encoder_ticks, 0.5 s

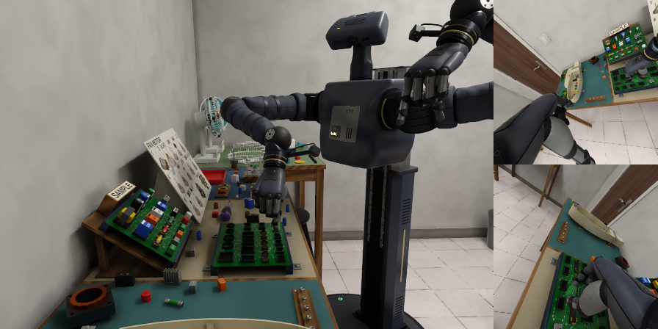R joints 92 6 -103 98 -122 54 -120, 477 144 77, 0 0 -100, 71 71 0, 7, tips 15 31 124, 16 61 126, 6 45 64, -10 42 57, -22 41 52. L joints 70 114 -30 128 109 -82 24, 315 406 344, 0 0 -100, -100 0 0, 72, tips 15 12 123, 15 -106 124, 6 -44 75, -10 -40 66, -22 -39 60. Torso joints 636. Base. Camera 906 815 401, -45 -87 -21, -88 47 -3
3090,2122,878,3161,658,2668,680,7,15,31,124,16,61,126,6,45,64,-10,42,57,-22,41,52,2846,3347,1707,3510,3290,1116,2325,72,15,12,123,15,-106,124,6,-44,75,-10,-40,66,-22,-39,60,636,0,0,2048

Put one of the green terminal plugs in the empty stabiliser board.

2996,1979,961,2856,808,2600,278,0,16,38,122,16,55,124,6,45,64,-11,42,57,-21,41,52,2848,3349,1704,3512,3290,1119,2325,72,15,12,123,16,-106,124,6,-43,75,-10,-40,67,-21,-39,60,637,0,0,2048
